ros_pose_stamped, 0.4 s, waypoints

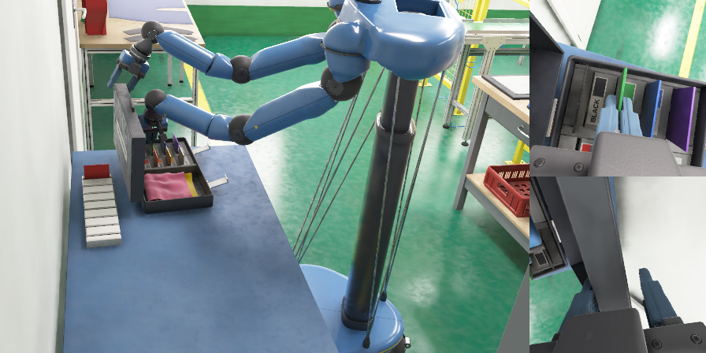R 809 -43 267, 47 23 -85, 77 37 52, 52. L 707 -61 81, 22 -44 -87, -89 -45 0, 6. Base. Camera 139 1868 1102, 7 -86 -50, -99 -12 8
right_pose: {position: {x: 0.8088, y: -0.0431, z: 0.2670}, orientation: {x: 0.512, y: 0.816, z: 0.229, w: 0.144}}
right_gripper: {position: 0.0516}
left_pose: {position: {x: 0.7066, y: -0.0613, z: 0.0807}, orientation: {x: 0.823, y: -0.507, z: 0.218, w: 0.135}}
left_gripper: {position: 0.0063}
base: {forward: 0.0000, left: 0.0000, turn_left: 0.000}

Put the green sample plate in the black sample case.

right_pose: {position: {x: 0.8084, y: -0.0430, z: 0.2670}, orientation: {x: 0.511, y: 0.815, z: 0.229, w: 0.146}}
left_pose: {position: {x: 0.7068, y: -0.0616, z: 0.0666}, orientation: {x: 0.823, y: -0.507, z: 0.218, w: 0.135}}
left_gripper: {position: 0.0053}
base: {forward: 0.0002, left: 0.0001, turn_left: 0.000}
